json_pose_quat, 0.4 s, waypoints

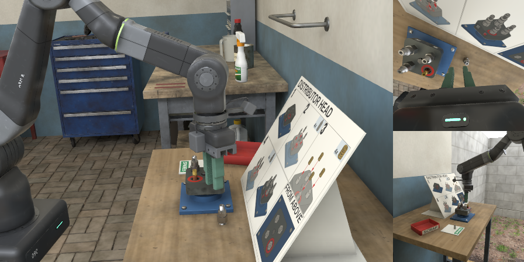R 603 -52 90, 1 0 -100, 60 -80 1, 21. Base. Camera 713 -873 475, -16 94 -31, 99 15 -5
{"arm": {"position": [0.603, -0.052, 0.090], "rotation": [0.001, 0.948, 0.319, 0.006], "gripper": 0.021}, "base": [0.000, 0.000, 0.000]}

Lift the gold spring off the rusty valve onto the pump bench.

{"arm": {"position": [0.562, 0.002, 0.120], "rotation": [0.000, 0.736, 0.677, 0.005]}}
